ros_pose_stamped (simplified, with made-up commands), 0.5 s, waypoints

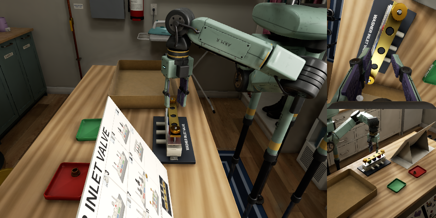R 574 232 1044, 0 1 -100, 93 38 0, 40. Base. Camera 638 844 1383, -4 -85 -52, -100 2 4
pose: {position: {x: 0.5742, y: 0.2318, z: 1.0436}, orientation: {x: -0.557, y: -0.830, z: -0.003, w: 0.003}}
gripper: {position: 0.0398}
base: {forward: 0.0000, left: 0.0000, turn_left: 0.000}

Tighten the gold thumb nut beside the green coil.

pose: {position: {x: 0.5739, y: 0.1692, z: 1.0368}, orientation: {x: -0.052, y: -0.999, z: -0.003, w: 0.001}}
